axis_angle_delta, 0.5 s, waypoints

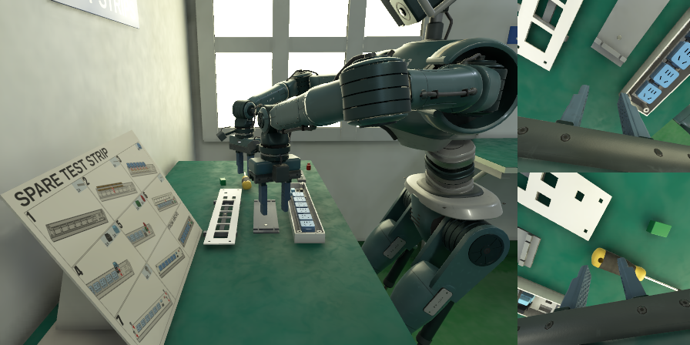R 503 -213 64, -1 0 -100, 69 -72 -1, 40. L 420 151 87, 0 0 -100, -93 -36 1, 43. Base. Camera 453 887 402, 0 -96 -30, -100 0 0

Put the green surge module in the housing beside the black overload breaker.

right position: 8.9 -5.0 -0.6; rotation: -0.02 -0.02 -1.00 26.8
left position: 0.0 0.0 0.0
base: 0.0 0.0 0.0
